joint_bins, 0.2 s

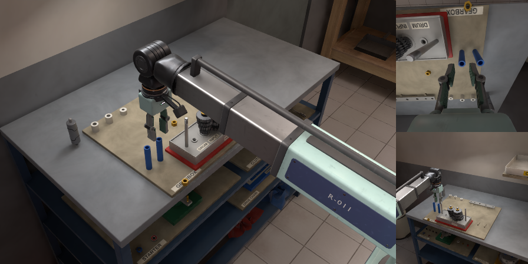R joints -2 97 120 120 0 -97 1, 744 22 122, 0 0 -100, -2 100 0, 32. Torso joints 614. Base. Camera 125 540 826, 50 -55 -66, -73 -68 1

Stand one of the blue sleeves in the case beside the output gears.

128 126 128 128 128 130 128 85 128 128 128 128
